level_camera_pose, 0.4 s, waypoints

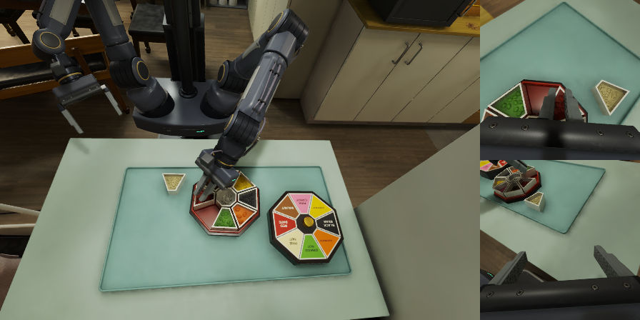R -370 567 475, 50 68 -54, -78 7 -62, 110. L -47 605 265, -44 79 -43, -70 0 71, 14. Base. Camera 1479, 9 84 53, 99 -10 0
R407642369550568446422507438110 L488651316456579457430500571014 B500500500

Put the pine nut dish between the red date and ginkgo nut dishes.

L471652333442580486477500597014
